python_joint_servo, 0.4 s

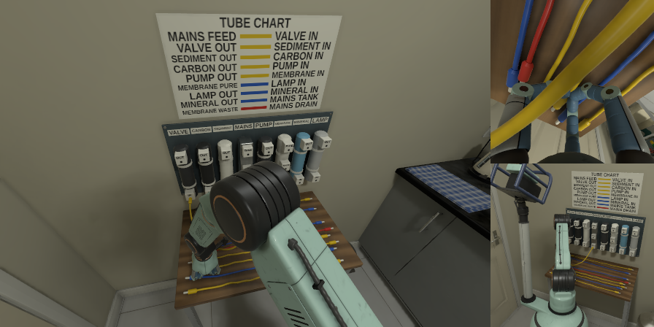R joints -34 43 104 -10 22 -143, 402 297 803, 7 6 -100, -99 -10 -7, 0, tips 0 -12 131, 3 3 131, -7 5 131. Torso joints 281. Base. Head -8 36. Camera 59 198 1547, 80 -11 -59, -14 -99 0
arm.servo_j([-0.598, 0.745, 1.818, -0.174, 0.388, -2.497])
arm.gripper.move(0.000)
arm.move_thumb(0.000, -0.012, 0.131)
arm.move_index(0.003, 0.003, 0.131)
arm.move_middle(-0.007, 0.005, 0.131)
torso.move(0.281)
base.move(0.000, 0.000, 0.000)
head.move(-0.142, 0.628)

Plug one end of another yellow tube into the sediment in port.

arm.servo_j([-0.616, 0.667, 1.832, -0.166, 0.453, -2.493])
arm.gripper.move(0.033)
arm.move_thumb(0.000, 0.015, 0.106)
arm.move_index(-0.029, -0.017, 0.084)
arm.move_middle(0.022, -0.012, 0.091)
head.move(-0.140, 0.629)
